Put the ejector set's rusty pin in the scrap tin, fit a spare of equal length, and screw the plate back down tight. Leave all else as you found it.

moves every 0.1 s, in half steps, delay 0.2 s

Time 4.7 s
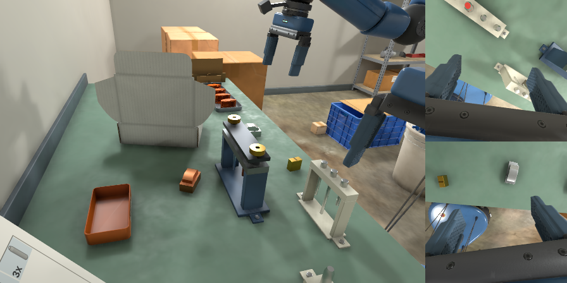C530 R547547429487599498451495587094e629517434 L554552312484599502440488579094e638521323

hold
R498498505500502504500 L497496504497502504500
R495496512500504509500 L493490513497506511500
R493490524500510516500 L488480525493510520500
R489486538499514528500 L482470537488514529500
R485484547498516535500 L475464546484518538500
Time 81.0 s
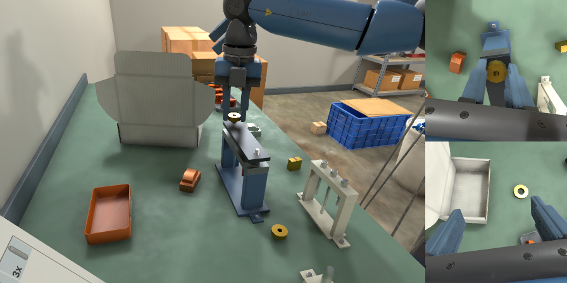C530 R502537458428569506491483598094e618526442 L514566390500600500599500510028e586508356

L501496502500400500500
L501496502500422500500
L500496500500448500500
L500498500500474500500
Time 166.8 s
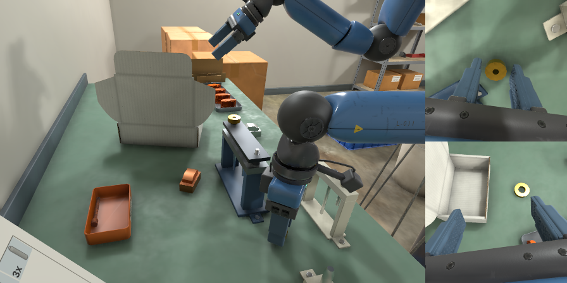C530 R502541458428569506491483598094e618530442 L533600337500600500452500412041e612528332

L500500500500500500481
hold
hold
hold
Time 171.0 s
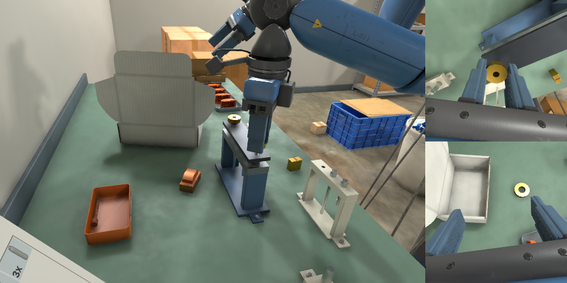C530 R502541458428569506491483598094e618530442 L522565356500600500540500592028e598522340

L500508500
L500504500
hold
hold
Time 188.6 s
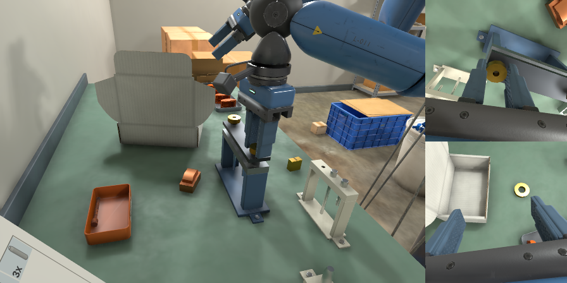C530 R502541458428569506491483598094e618530442 L522567356500600500478500597028e599522339

L500500500500526500500
hold
L500500500
hold
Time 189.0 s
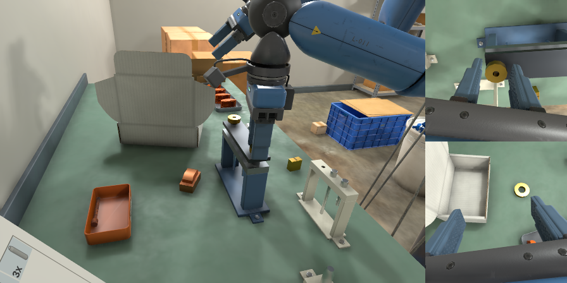C530 R502541458428569506491483598094e618530442 L522567356500600500502500600039e599522339

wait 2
L500500500500456500500
L500500500500410500500
L500500500500394500500
L500498500500394500500
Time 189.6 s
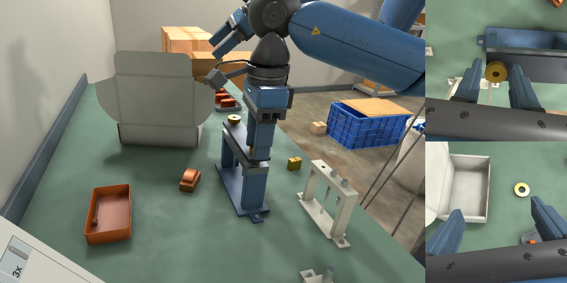C530 R502541458428569506491483598094e618530442 L522567356500600500469500595039e599522339

L502498499500394500500
L502500499500394500500
L500500500500394500500
L500500500498394501500
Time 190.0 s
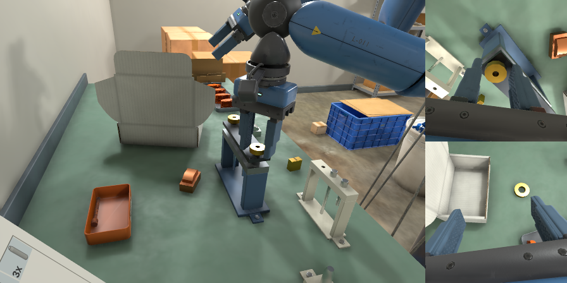C530 R502541458428569506491483598094e618530442 L522567356500600501410500544039e599522339

L500500500498394501500
L501500502500392500500
L500498500500392500500
L500498500500394500500
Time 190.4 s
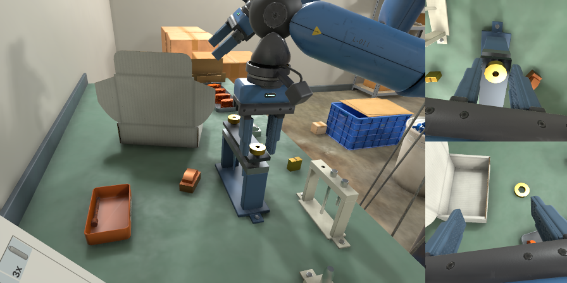C530 R502541458428569506491483598094e618530442 L522567356500600500410500456039e599523339

L500500500500394500500
L502500499500394500500
L502500499500394500500
L500500500500394500500
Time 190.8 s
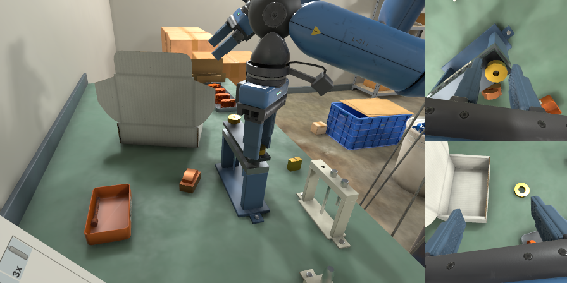C530 R502541458428569506491483598094e618530442 L522567356500600500460500408039e599522340

L500498500500394500500
L500498500500394500500
L500500500501394502500
L500500500500394500500
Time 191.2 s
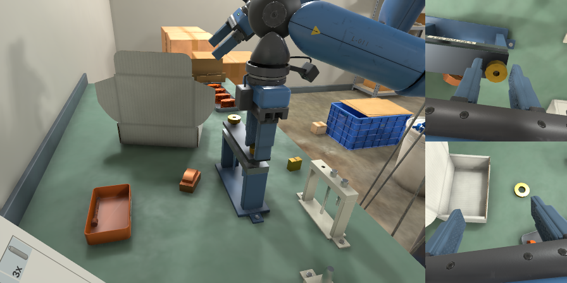C530 R502541458428569506491483598094e618530442 L522567356500600500548500412039e599522340

L502500499500394500500
L500498500500394500500
L500500500500392500500
L500500500500394500500
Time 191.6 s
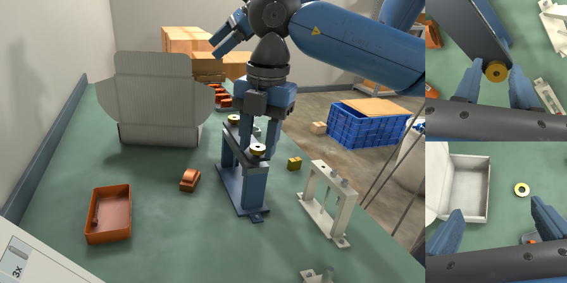C530 R502541458428569506491483598094e618530442 L522567356500600500593500464039e599522339

L502500499500394500500
L502498499498394501500
L501498502498394501500
L501500502500398500483
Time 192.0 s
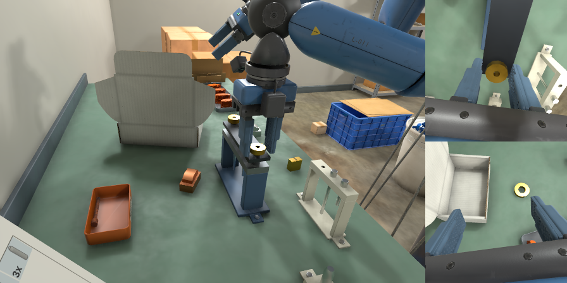C530 R502541458428569506491483598094e618530442 L522567356500600500590500543039e599522339

L500500500500422500500
L500500500500448500500
L500500500500474500500
hold
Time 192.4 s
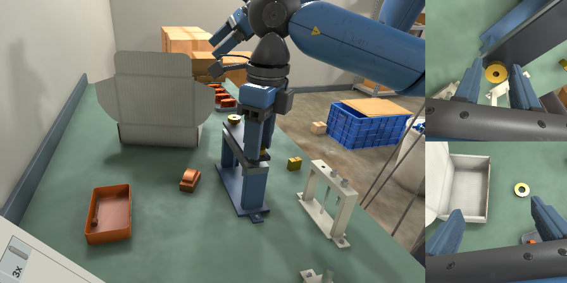C530 R502541458428569506491483598094e618530442 L522567356500600500550500586036e599522340

hold
hold
L500498500500500500493
L500498500500500500504
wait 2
L500498500500544500500
L500498500500590500500
L500498500500606500500
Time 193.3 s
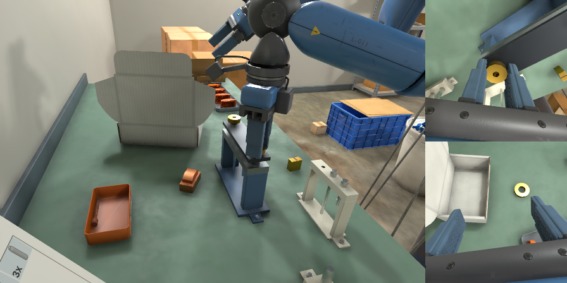C530 R502541458428569506491483598094e618530442 L522567356501600500551500586028e599522340

L500500500500606500500
L500500500500606500500
L500500500500606500500
L499500498500606500500
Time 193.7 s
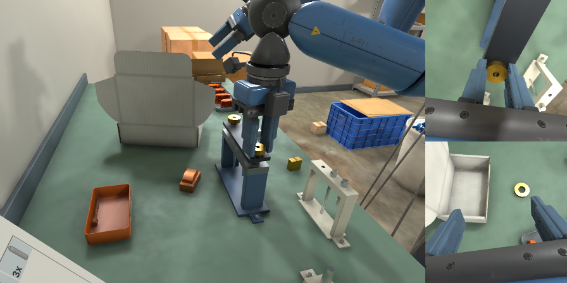C530 R502541458428569506491483598094e618530442 L522567356500600500597500524028e599522340

L499500498500606500500
L499500498500606500500
L499500498500608500500
L499500498500606500500
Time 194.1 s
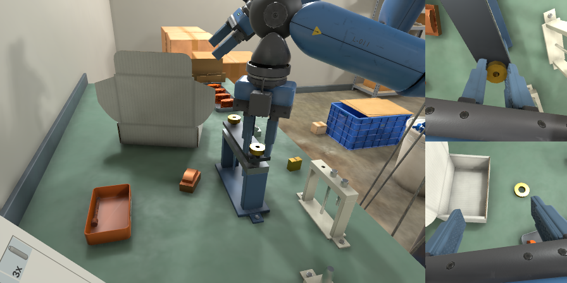C530 R502541458428569506491483598094e618530442 L522567356500600500585500447028e599523340

L499500498499606498500
L500500500499606498500
L498500501500608500500
L498500501500608500500
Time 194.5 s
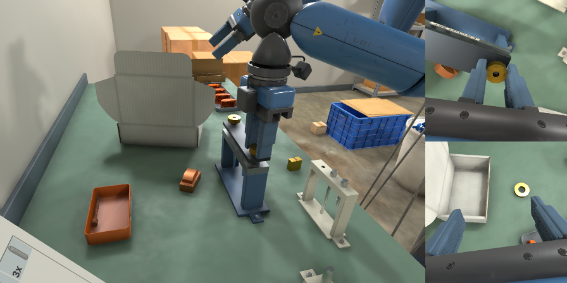C530 R502541458428569506491483598094e618530442 L522567356500600500510500401028e599523339

L498500501500606500500
L498500501500606500500
L498500501500606500500
L498500501500608500500
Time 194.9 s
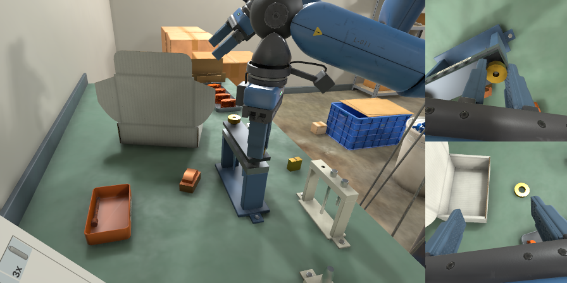C530 R502541458428569506491483598094e618530442 L522567356500600500443500418028e599523339

L498500501500606500500
L500500500500606500500
L500500500500608500500
L500500500500608500500
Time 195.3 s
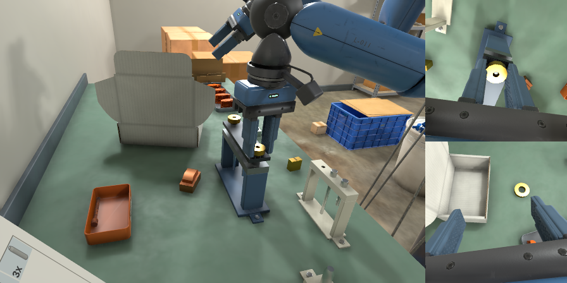C530 R502541458428569506491483598094e618530442 L522567356500600500401500484028e599523339

L500500500500606500500
L500500500500606500500
L500500500500606500500
L500500500500606500500
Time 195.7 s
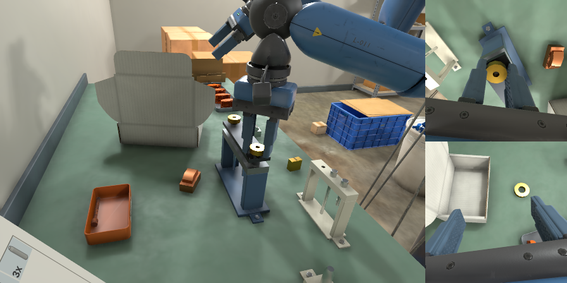C530 R502541458428569506491483598094e618530442 L522567356500600501421500561028e599523339

L500500500500602500511
L500500500500580500500
L500500500500552500500
L500500500500526500500
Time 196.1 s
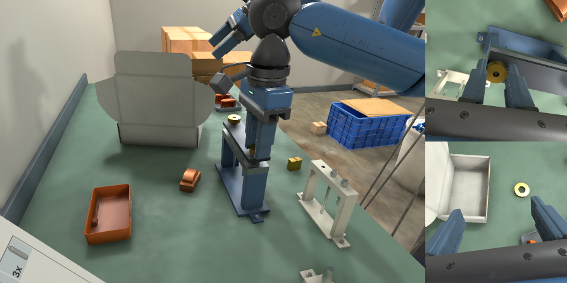C530 R502541458428569506491483598094e618530442 L522567356500600500485500599028e599522339

hold
hold
hold
hold
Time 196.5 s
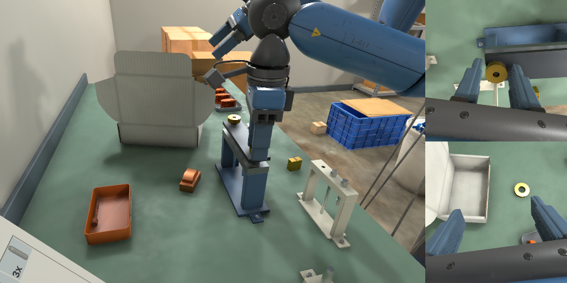C530 R502541458428569506491483598094e618530442 L522567356500600500502500600039e599522339

L500498500500456500500
L500498500500412500500
L500500500500398500500
L502500499500398500500
L502500499500396500500
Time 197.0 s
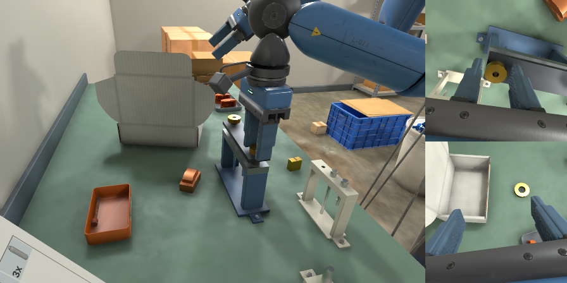C530 R502541458428569506491483598094e618530442 L522567356500600501452500588039e599522339

L500500500500396500500
L501500502500396500500
L501498502500396500500
L500498500500396500500
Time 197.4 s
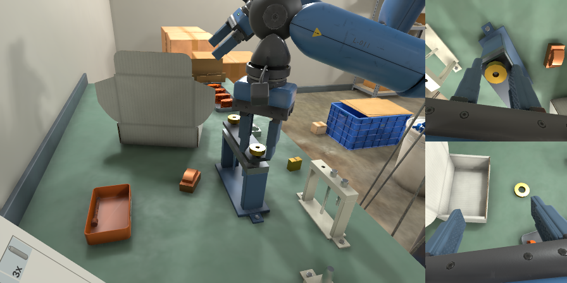C530 R502541458428569506491483598094e618530442 L522567356500600501404500528039e599523339

L500500500499396498500
L500500500500396500500
L500500500500396500500
L502500499500396500500
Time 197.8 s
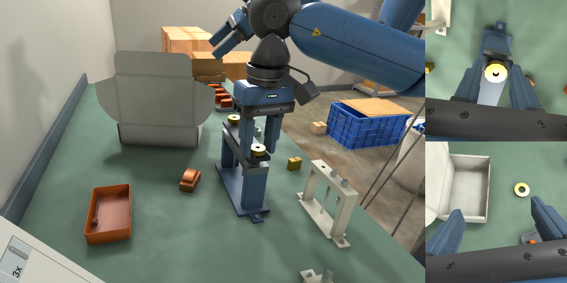C530 R502541458428569506491483598094e618530442 L522567356500600500413500451039e599523339

L502498499500396500500
L500498500500396500500
L500500500500396500500
L500500500500396500500
